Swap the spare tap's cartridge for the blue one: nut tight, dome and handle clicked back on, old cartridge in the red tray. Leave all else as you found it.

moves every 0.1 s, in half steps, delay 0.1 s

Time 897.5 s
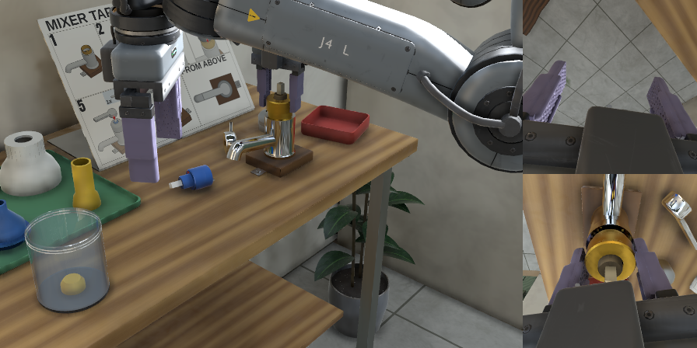C529 R508623539500600500407500536052e580552503 L471584411500600500512500599094e551552374

R497496503500396500500
R497498503501396502500e509478568
R495498504501396502500
R495498504501394502500e508472566
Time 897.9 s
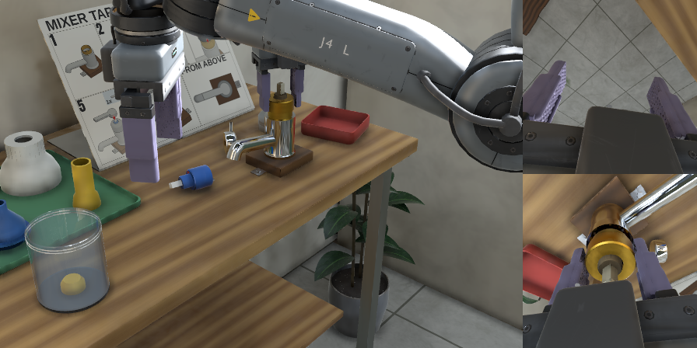C529 R509623539501600500410501457052e581548517 L471584412500600500512500599094e551552374

R495496504501406502500
R494496502501426502500
R494498502501452502500
R494498502501480502500
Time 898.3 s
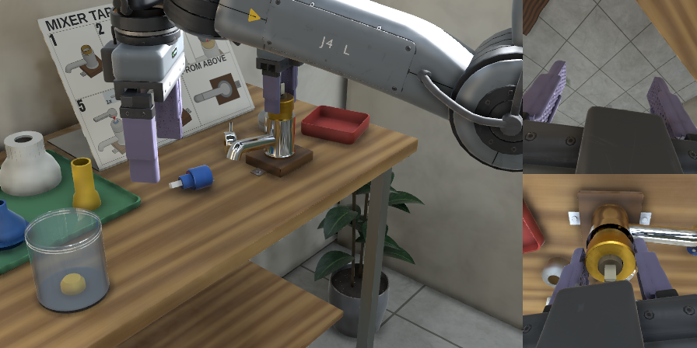C529 R509623539501600500454501411052e582543529 L471584412500600500512500599094e551551374

hold
hold
R494498502501502502511
hold
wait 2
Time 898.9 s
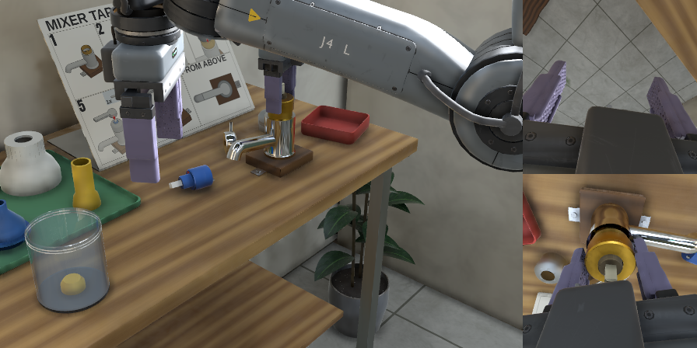C529 R509623539501600500459500409052e582542531 L471584412500600500512500599094e551551374

hold
hold
R499500498500514500500
R499500498500538500500e499514475
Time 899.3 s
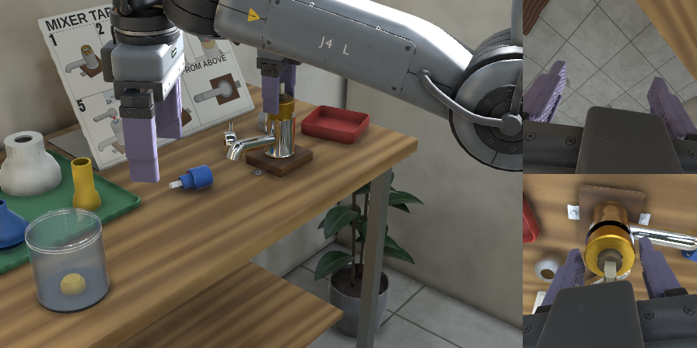C529 R508622539500600500457500410063e582542531 L471584412500600500512500599094e551551374

R500500500500564500500
R500502500500588500500e498524449
R500502500500602500500
R501502498500604500500
